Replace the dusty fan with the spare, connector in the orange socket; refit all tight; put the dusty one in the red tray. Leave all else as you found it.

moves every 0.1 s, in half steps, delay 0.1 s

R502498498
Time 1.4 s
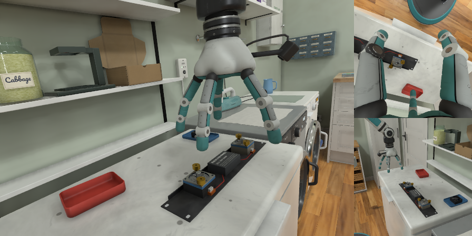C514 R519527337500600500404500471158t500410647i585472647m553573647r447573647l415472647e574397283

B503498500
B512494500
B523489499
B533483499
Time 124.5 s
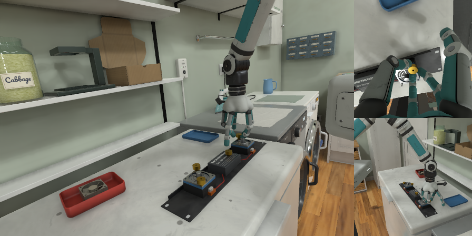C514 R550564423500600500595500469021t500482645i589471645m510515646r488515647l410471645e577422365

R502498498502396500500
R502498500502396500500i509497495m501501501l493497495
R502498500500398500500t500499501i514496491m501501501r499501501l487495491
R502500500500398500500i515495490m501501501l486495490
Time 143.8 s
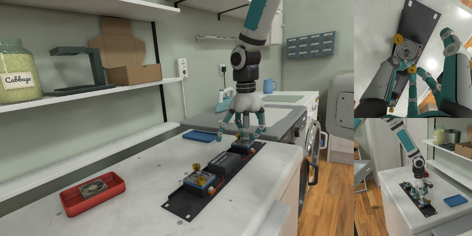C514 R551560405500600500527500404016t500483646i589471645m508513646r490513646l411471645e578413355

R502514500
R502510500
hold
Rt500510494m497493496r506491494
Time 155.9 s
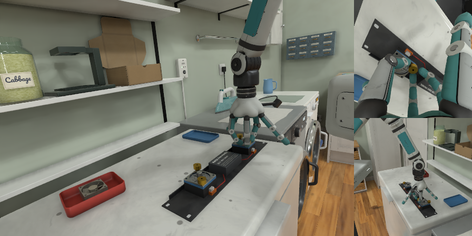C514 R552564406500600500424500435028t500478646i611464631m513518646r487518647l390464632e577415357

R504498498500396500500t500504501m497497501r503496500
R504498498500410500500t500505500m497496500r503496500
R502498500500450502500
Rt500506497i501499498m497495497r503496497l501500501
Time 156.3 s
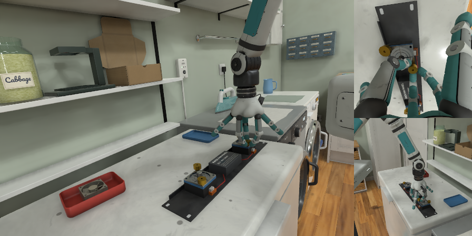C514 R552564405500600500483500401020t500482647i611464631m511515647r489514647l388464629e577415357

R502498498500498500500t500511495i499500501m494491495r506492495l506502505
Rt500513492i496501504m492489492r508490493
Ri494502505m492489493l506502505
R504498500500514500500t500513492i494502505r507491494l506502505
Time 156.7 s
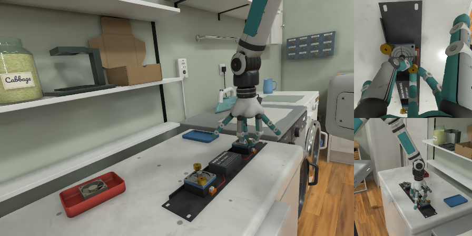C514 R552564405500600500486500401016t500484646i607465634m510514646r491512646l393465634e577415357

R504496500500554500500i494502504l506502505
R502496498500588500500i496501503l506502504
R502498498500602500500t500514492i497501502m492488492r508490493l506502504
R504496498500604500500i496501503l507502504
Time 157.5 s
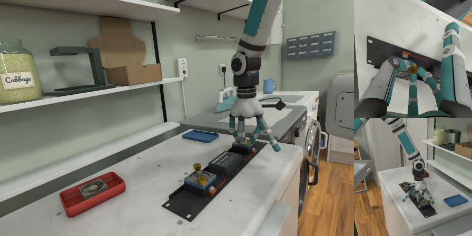C514 R552564405500600500400500495016t500484646i597469642m510513646r491512646l407470644e577415357

R502498498500602500500
R502496498500604500500
R502496498500604500500
R502498498500604500500
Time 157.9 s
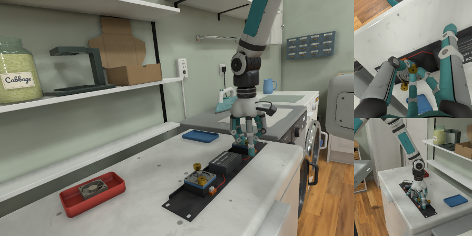C514 R552564405500600500420500560016t500484646i596469643m510513646r491512646l411471645e577415357

R502496498500604502500
R502498498500604502500
R502498500500604500500
R502496498500602500500
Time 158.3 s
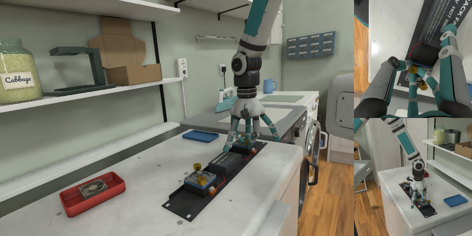C514 R552564405500600500487500599016t500484646i596469643m510513646r491512646l411471645e577415357

R502496498500602502500
R502496500500604502500
R502496500500604500500
R502498500498604500500m489491493
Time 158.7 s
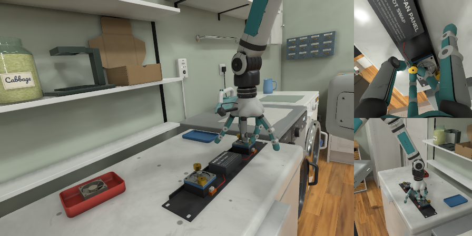C514 R552564405500600500561500579015t500484646i596469643m511511645r491513646l411471645e577415357

R502498500498604500500
R502496498500604500500
R502498498500604500500
R502498498500604500500r509491493
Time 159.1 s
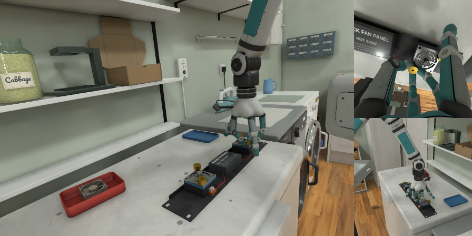C514 R552564405500600500599500511015t500484646i596469643m510513646r490512646l411471645e577415357

R502496498500604500500t500511494i503499498m492493494r507493495
R502498500500602500500t500504498i501500499m497497498r502497498
R502498500500594500500t500499500i501500500m500501500r499500500
R502496498502524500500
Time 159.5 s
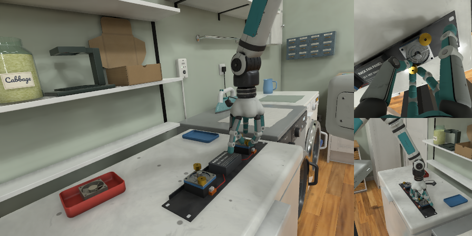C514 R552564405500600499578500438017t500484646i595470643m510513646r489513646l411471645e577415357

R502498498502442500500t500499500i502499499m500501500r500500499
R502498500500404500500m501500500r500501500
R502498500500396500500t500497500i502499499m502502500r499503500l497499499
R502498500500396502500t500497500m503502500r499503500
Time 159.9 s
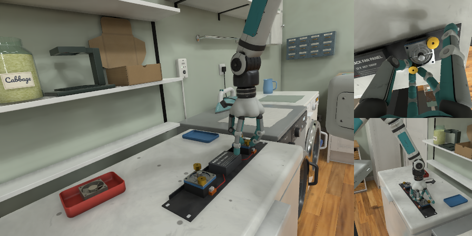C514 R552564405500600500597500474021t500482646i596469643m511515647r488514646l411471645e577415357

R502498498500396502500m502502499
R504498498500396500500i507498495m501501500l490497495
R504498498500398500500t500499500i508497494m500501500r500501500l487496492
R502498500500398500500l487496492
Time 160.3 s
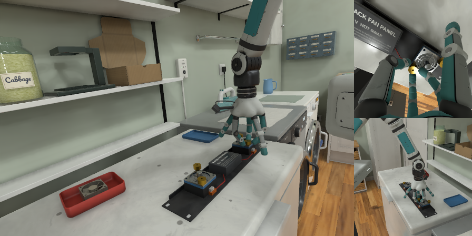C514 R552564405500600500586500551026t500479646i600468640m513517646r487516646l404469642e577415357

R502498500500396500500i507498494r500501500l490496492
R500500500500396500500i507498494m504500501l492497494
R500500500500396500500m506502502
R500500500500396500500m506503503
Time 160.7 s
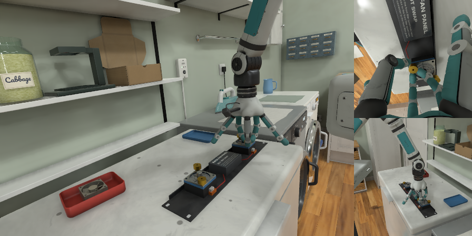C514 R552564405500600500524500597025t500479646i609465633m511516645r487517646l393465634e577415357

R502498498500396500500i502499498m502501501l496499497
R504498498500398500500t500499500i502499498m499500500l496499496
R504498498500398500500
R502498500500396500500r502503501
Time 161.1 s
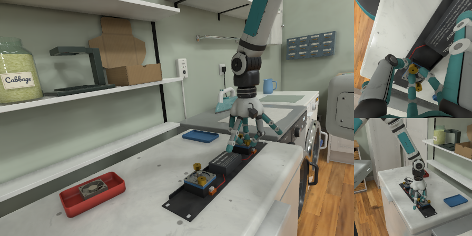C514 R552564405500600500447500585027t500478646i612464630m514518647r486514645l389464631e577415357

R500500502500396500500
R500500500500396500500r501507503
R502500498500396500500r499504502
R502498498500396500500r499501501
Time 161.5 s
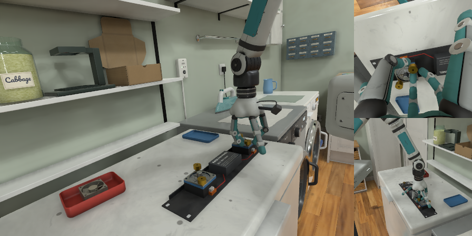C514 R552564405500600500402500521028t500478646i612463630m513518647r488518647l388464629e577415357

R502498498500398500500r499499500
R502498500500398500500
R502498500500396500500r500499499
R504498498500396500500r501498499
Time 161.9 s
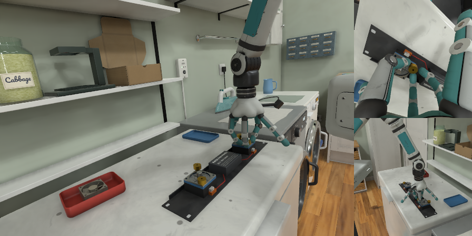C514 R552564405500600500416500445028t500478646i612463630m513518647r487518647l388464629e577415357

R504498498500398502500t500503501m497496500r503496500
R502498500500398502500t500504501r503496500
R502498500500424500500t500504500m497496500r503496500
R502498498500466500500t500502499m499499499r501499499
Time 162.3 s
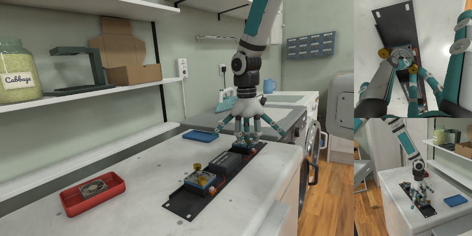C514 R552564405500600500478500403021t500481647i612463630m511515647r489515647l388464629e577415357

Rt500504498i499500501m498496498r503496498l501500501
Rt500510495i495502504m495492495r505493495l505501504
Rt500513492i494502505m493489493r507490493l506502505
R502498500500528500500t500512493i494502505l506502505
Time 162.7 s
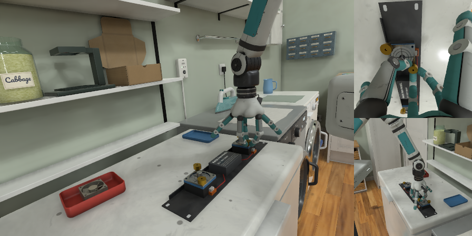C514 R552564405500600500486500401017t500483646i609464632m510514646r491513646l390464632e577415357

R504496500500570500500t500509495i494502505m495492495r505493496l506502505
R504496500500596500500t500510495i494502505m494491495r505492496l506502505
R504496498500604500500t500511494i494502504m494490494r506491495l506502504
R502496498500604500500t500514493i494502504m492488493r507489493l506502504
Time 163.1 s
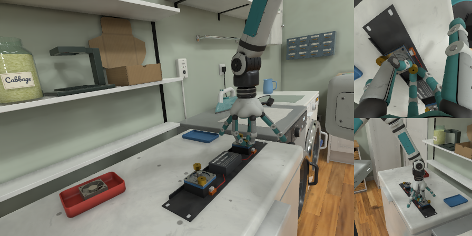C514 R552564405500600500436500423016t500484645i603467638m509514646r491513646l397467637e577415357

R502498498500604500500t500514492i494502504l507502504
R504496498500604500500i493502504l507502504
R504496498500602500500i495502503l507502504
R502498498500602500500l507502503
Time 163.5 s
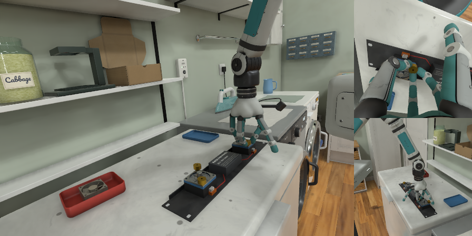C514 R552564405500600500400500492016t500484646i595469643m509514646r491512646l405469642e577415357

R502498498500604500500i497501501
R502496498500604500500
R502496498500604500500
R502498498500604500500i498501501m494488493r508490493
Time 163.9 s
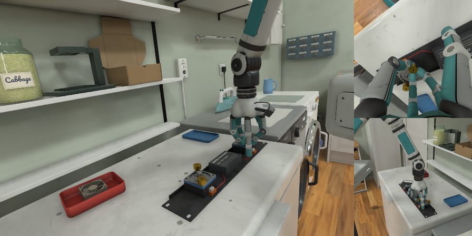C514 R552564405500600500425500566015t500484646i591470644m508514646r491512646l411471645e577415357

R502498498500604502500t500512493i498501501m495490494r505491494l500500501
R502498498498604502500t500513492m494489493r505490494
R502498498498604500500t500514492r507489493
R500498500500604500500m493488492
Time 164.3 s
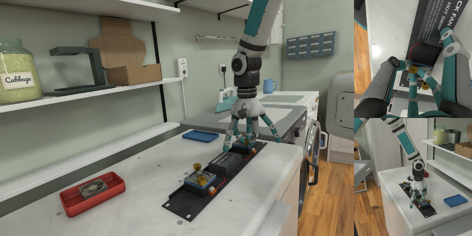C514 R552564405500600500495500600016t500484646i590471645m509513646r491512646l411471645e577415357

R500496500500604500500
R500496500500604502500
R502498500500604502500m492491493
R502500498500604500500m491493494r505486492
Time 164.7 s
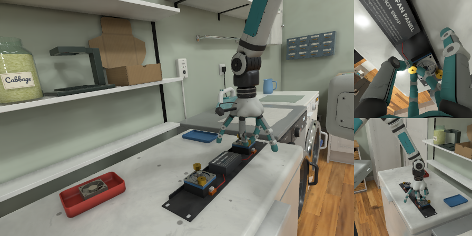C514 R552564405500600500568500574015t500484646i589471645m510510645r493514646l411471646e577415357

R502498498500604500500
R502498498500602500500
R502498498500602500500
R502498498500604500500r505485491
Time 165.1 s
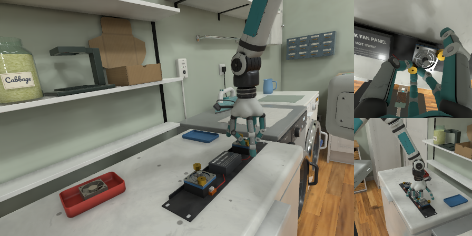C514 R552564405500600500600500504015t500484646i589471645m510512646r492514646l411471646e577415357

R502498498500604502500t500507496m495495497r503491496
R502498498500604502500t500501500m499499500r500499500
R500498498500570500500t500499500m500501500r500501500
R500498500500490500500r499500500
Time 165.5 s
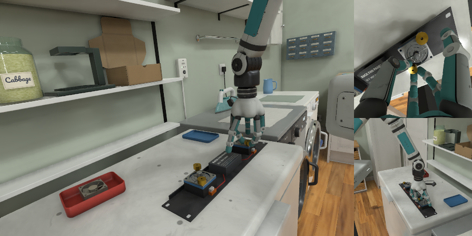C514 R552564405500600500575500433017t500483646i589471645m511513647r492515647l411471646e577415357

R502498500500424500500t500499499m500501499r499500499
R502498500500398500500
R502498498500394500500t500497500m502501499r498502500
R502498498500396500500t500498500r498503500
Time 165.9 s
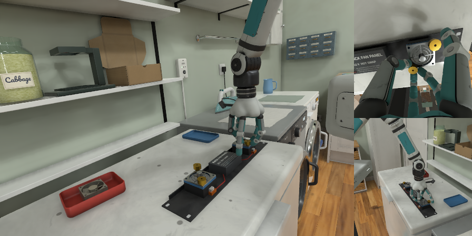C514 R552564405500600500598500482020t500482645i589471645m511515646r491516646l411471646e577415357

R502498500500398502500
R504498500500398502500t500499500i508497496m501502500r499501500l492498496
R504498500500396500500t500499501i513496492m501502501r499500500l487496492
R502498498500396500500t500498501i513496492r498499500l487496492
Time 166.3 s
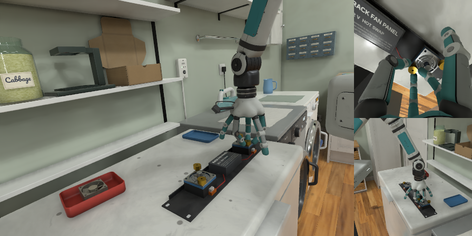C514 R552564405500600500582500558025t500480646i593470643m512516646r489518646l407470644e577415357

R500500498500396500500i512496491l487496491
R500500500500396500500m505501502r499500500l490497493
R500500502500396500500i506498496m507502502l494498495
R502500500500396502500i503499498m508502503
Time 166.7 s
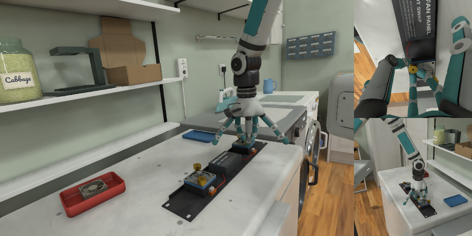C514 R552564405500600500516500599026t500478647i606466634m510516646r487518646l392465634e577415357

R502500498500398502500i503499498m502501501l498499498
R504498498500398500500i503499498l497499497
R502498498500396500500m498500499
R500498500500396500500
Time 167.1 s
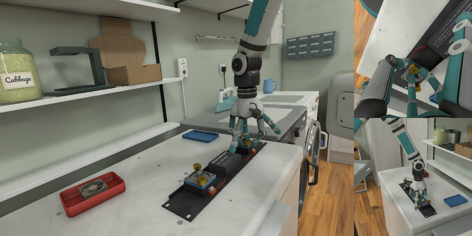C514 R552564405500600500441500580027t500478647i612464631m514518647r485514645l390464631e577415357

R500500500502396500500i500500499r502506502
R500500500500396500500r501507503
R500500498500396500500i503499497r501506502l499500500
R502498498500396500500r500501500l499500499
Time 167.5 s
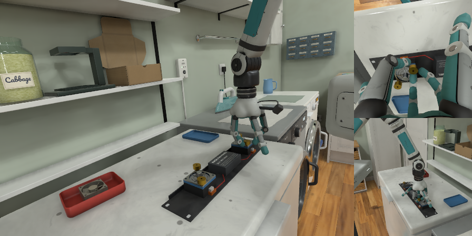C514 R552564405500600500401500514028t500478647i609465633m513518646r488519647l389464630e577415357

R504498498500396500500i504499496r499499499
R502498500500396500500i504499496
R502498500500398500500l499499499
R502498498500398500500
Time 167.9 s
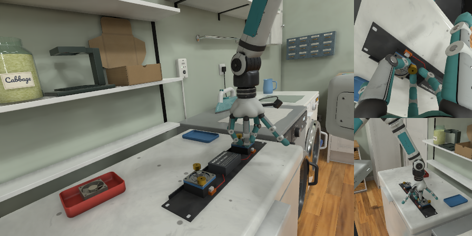C514 R552564405500600500421500438028t500478647i610465632m513518646r487518646l388464630e577415357

R502498498500396500500
R502498500500396502500t500502500i502499498m499499500r501499500
R504498500500398502500t500505500m498496500r502497500
R504498500502402500500
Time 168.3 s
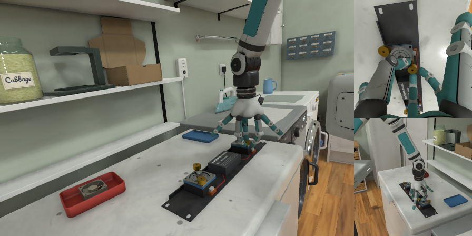C514 R552564405500600499489499401026t500480646i611464631m512517646r487518646l387463629e577415357

R502498500502436500500t500504500m497496500r503497500
R502498498500478500500t500499500m497497500r503496500
Rt500502499m499500500r500499500
Rt500508496i500500499m497496497r502496497l503501503
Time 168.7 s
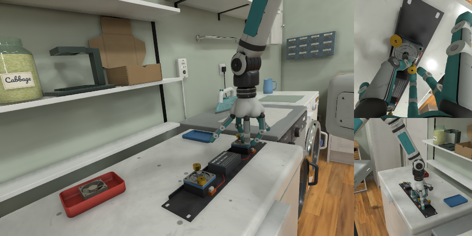C514 R552564406500600500527500404019t500482647i611464631m510513647r490514647l387463629e577415357

Rt500513493i497501503m495493495r505494495l506502505
Rt500513493i494502505m495493495r505493495l506502505
R502498498500520500500t500514492i494502505m494492494r506492494l506502505
R502498496500562500500t500515491i494502504m493491493r506490493l506502505
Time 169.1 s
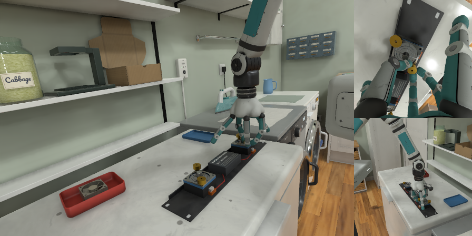C514 R552564406500600500524500403016t500484646i606466635m509512645r490514645l393465633e577415357

R502496498500592502500i495502504m493491494r506490494l506502505
R502496498500602502500i496501503m493492494r504490494l506502504
R502496498500604500500i495501503l506502504
R502496498500604500500t500514492i499500501l506502504
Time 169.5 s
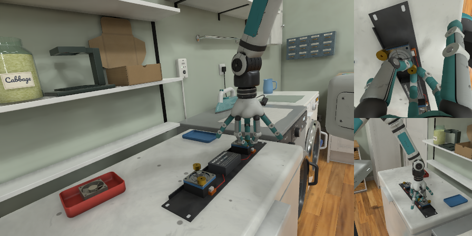C514 R552564405500600500457500410015t500484646i601467640m509512645r492514645l400467639e577415357

R502496500500604500500r504489494l507502504
R502496500500602500500i499501501l506502504
R502498500500602500500i499500501
R502496500500604502500i499500500l503501502
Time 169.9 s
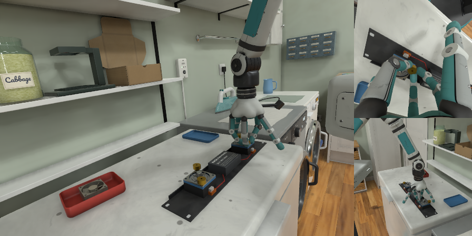C514 R552565405500600500403500476016t500485645i599468641m509512645r491515645l407469644e577415357

R504496500500604502500i501500499l501501500
R504498500500604500500
R504496500500604500500
R504496500500604500500r504487494l502501501
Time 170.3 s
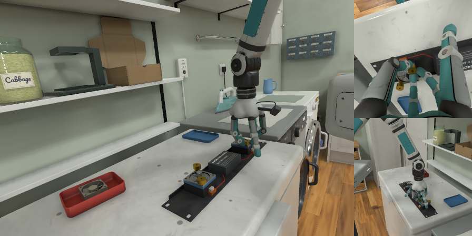C514 R551565405500600500410500545016t500485645i596469643m509512645r491515645l409470644e577415357

R504498500500604500500
R504498500500602500500
R506498499498604502500m491491493r500487494
R506498497498604502500
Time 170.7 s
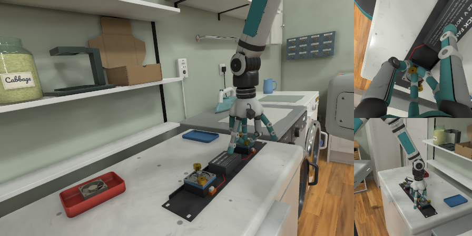C514 R551564405500600501469499595015t500485646i595469643m510512645r493515645l410471645e577415357

R504498498498604500500
R504498498500604500500
R504498498500604500500
R504498498500602500500m493492494r503487493
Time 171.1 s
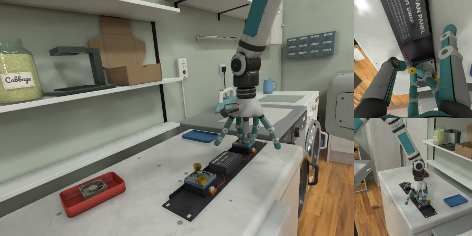C514 R551564406500600500547500589015t500485646i595469643m509511645r491515645l411471645e577415357

R506498495498604500500
R506498495498604500500t501513492m491495495
R504498496498604500500
R502498496500604500500
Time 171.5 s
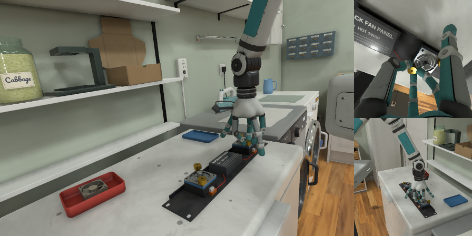C514 R552564406500600500596500529015t500485645i595469643m508512645r491515645l411471645e577415357

R502498496500604500500t501513492m493492494
R502498496500604500500t501509495i503499498m495494496r503490495
R502498496500604500500t500503499i501500499m498498499r501497499
R500498496500596500500t500499500i501500500m500501500r499500500
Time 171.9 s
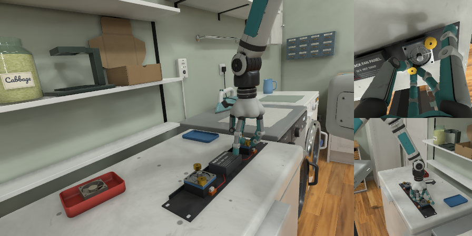C514 R552565406500600500588500452016t500485645i595469643m509512645r492515646l411471645e577415357

R500498498500560500500r498500500
Rt500499500i502499499
Rm499501499r499500499
Rt500497500i503499498m500503499r498501500l496499498
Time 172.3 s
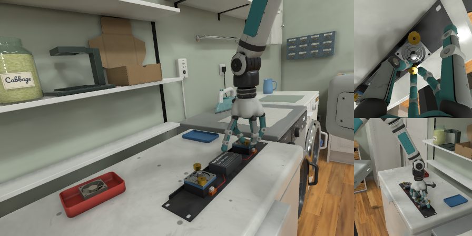C514 R552564405500600500565500424020t500484646i596469643m511513646r490517646l411471645e577415357

Rr498502500
R502496498i503499498m499503500r498501500
R502486498t500499500m500501500r500499500l498499499
R504472498
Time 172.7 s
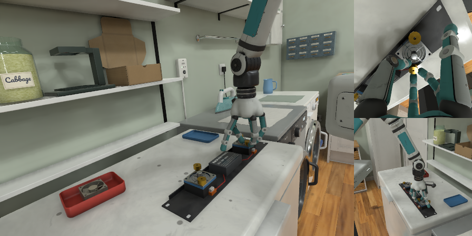C514 R552564405500600500565500424024t500481646i597469642m511517645r488518646l407470644e577415357

R505450493r501499500
R510430485t500497500i507498495m502502500r499501500l491497494
R519422468t500493501i508497494m504505501r496505501l487496492
R527422451t500490501i512496490m506508501r494508501l487496491
